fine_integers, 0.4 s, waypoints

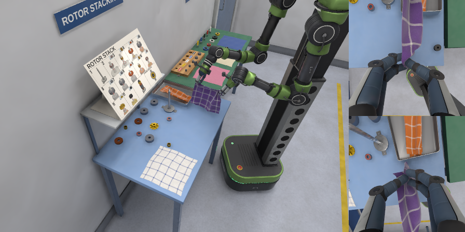R 557 -75 212, 25 -9 -96, -59 -80 -8, 0, tips 0 -5 142, 12 6 144, -12 6 144. L 411 37 212, 38 -19 -90, -58 -81 -8, 0, tips 0 4 141, 12 -9 145, -12 -4 143. Base. Camera 815 1207 1153, -6 -71 -70, -100 6 2
55698,-7490,21198,29500,-9855,4267,0,0,-522,14186,1151,617,14401,-1152,640,14441,41113,3717,21191,28533,-9465,6694,0,0,373,14108,1151,-892,14486,-1152,-447,14341,0,0,0

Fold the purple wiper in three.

54632,-9786,24149,29442,-8344,4168,0,0,1096,13273,1152,-690,13778,-1152,-805,13744,38821,13,24105,28536,-8032,6598,0,0,-1142,13245,1152,716,13727,-1151,637,13818,-2,-13,2
